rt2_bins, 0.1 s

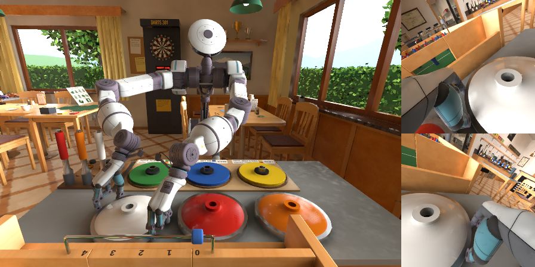R 859 -392 20, 9 9 -99, 73 -68 0, 32, tips 8 25 151, 20 101 155, 9 54 80. L 974 -181 20, -4 -11 -99, -96 29 0, 31, tips 9 -27 151, 20 -102 155, 8 -55 80. Base. Camera 1502 -51 505, -96 1 -29, 1 100 1

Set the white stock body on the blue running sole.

0 128 128 133 128 128 128 219 128 128 128 128 128 128 128 128 128 128 128 133 127 128 127 221 128 126 128 129 130 127 128 128 128 128 128 128
